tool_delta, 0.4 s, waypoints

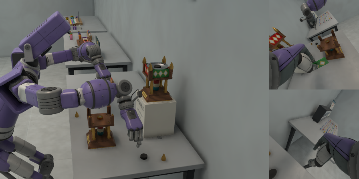R 18 662 993, 0 100 1, 42 1 -91, 24, tips 15 20 125, 15 74 125, 6 43 74, -10 40 66. L -160 625 1440, 4 100 -6, -61 7 79, 0, tips 15 -40 124, 16 -54 125, 7 -45 63, -10 -43 56. Base. Camera 833, 1 40 92, 100 -2 0

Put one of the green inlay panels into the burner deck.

R500500500500500500501t500500500i500500500m500500500r500500500 L591393494503503538500t501492498i502508497m500500500r500500500 B500500500
